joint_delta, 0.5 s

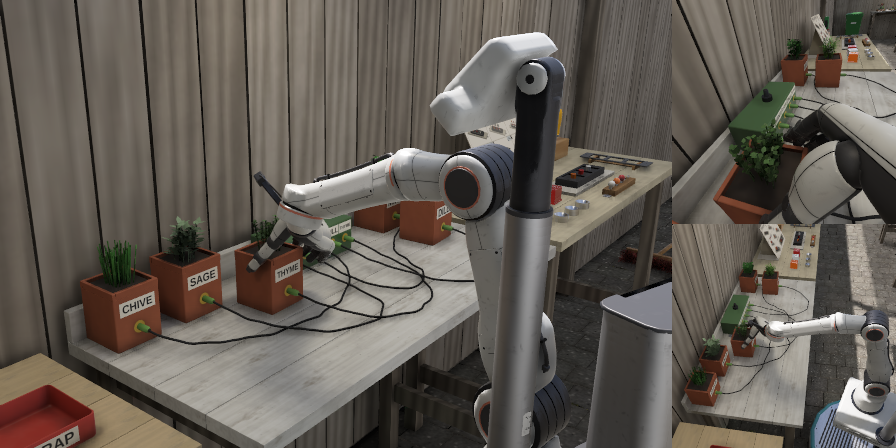R joints -12 10 103 -70 44 123, 759 45 968, 61 23 -76, 35 -94 0, 136, tips 22 -13 176, 29 144 178, 5 147 178, -18 147 173, -39 146 147. Torso joints 350. Base. Camera -609 769 1573, 80 -51 -33, -54 -84 0

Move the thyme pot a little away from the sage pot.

R496539465488497518500i500501500m500500500r500500500l500500500
